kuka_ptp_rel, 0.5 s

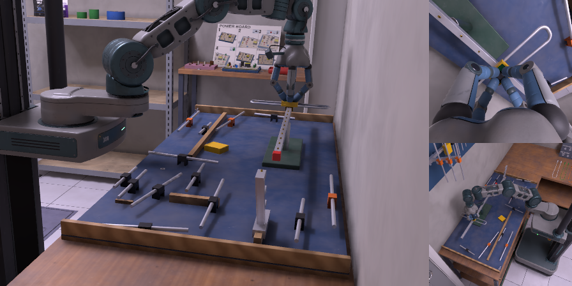R joints -7 -30 48 50 1 81 -54, 629 331 154, 0 0 -100, -2 100 0, 12, tips 0 -16 155, 17 0 155, 0 15 154, -17 0 155. Torso joints 583. Base. Camera 714 -1145 445, -20 93 -29, 97 22 3

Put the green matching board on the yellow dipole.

PTP_REL {A1 0.24, A2 0.53, A3 -1.88, A4 0.54, A5 -3.56, A6 1.26, A7 4.24}
GRIP(40.1)
SET_thumb({thumb_x 0.0, thumb_y -16.9, thumb_z 1.3})
SET_index({index_x 15.7, index_y 0.0, index_z 1.2})
SET_middle({middle_x 0.0, middle_y 16.7, middle_z 1.8})
SET_ring({ring_x -16.3, ring_y 0.0, ring_z 1.1})
